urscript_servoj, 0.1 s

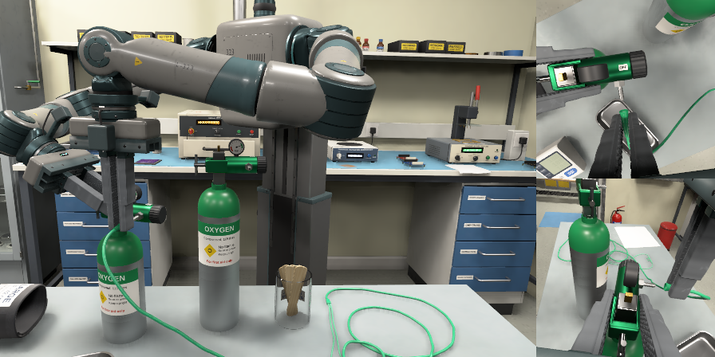R joints 66 13 -76 68 -57 68 -78, 594 144 251, -39 77 -50, 89 46 0, 33. L joints 71 36 -68 96 75 -102 83, 641 211 258, 0 0 -100, -46 89 0, 9. Torso joints 853. Base. Camera 946 774 472, -75 -63 -22, -65 76 2
servoj([1.1563, 0.2253, -1.3221, 1.1877, -0.9965, 1.1808, -1.3608]) # right
rq_move(189) # right
servoj([1.2372, 0.6228, -1.1850, 1.6701, 1.3069, -1.7733, 1.4403]) # left
rq_move(237) # left
set_torso([0.853])
set_base([0.000, 0.000, 0.0000])

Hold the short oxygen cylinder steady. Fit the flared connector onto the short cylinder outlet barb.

rq_move(254) # right
servoj([1.2323, 0.6256, -1.1843, 1.6849, 1.3079, -1.7742, 1.4604]) # left
rq_move(255) # left
set_base([0.000, 0.000, -0.0004])
